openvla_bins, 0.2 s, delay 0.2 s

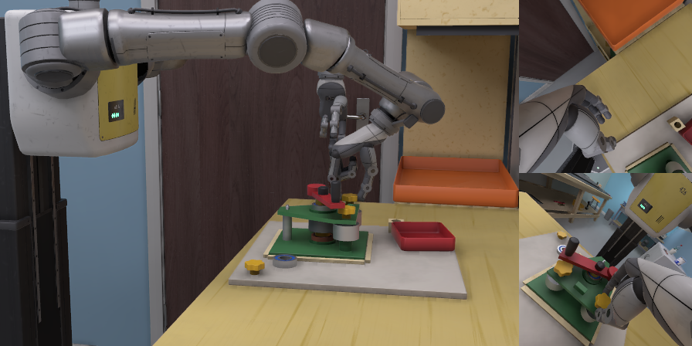R 183 43 1455, -2 98 19, -100 -3 4, 15, tips 15 28 134, 16 72 135, 7 48 68, -11 45 61. L 179 -80 1694, -13 82 -56, -13 -57 -81, 34, tips 15 -26 134, 26 -76 136, 7 -75 135, -11 -43 72. Base. Camera 411, 0 -98 -18

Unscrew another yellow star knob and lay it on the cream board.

128 128 127 127 39 112 3 128 128 128 128 128 128 128 128 128 128 128 128 128 128 128 128 128 128 84 128 128 128 128 128 128 128 128 128 128 128 128 128 128 128
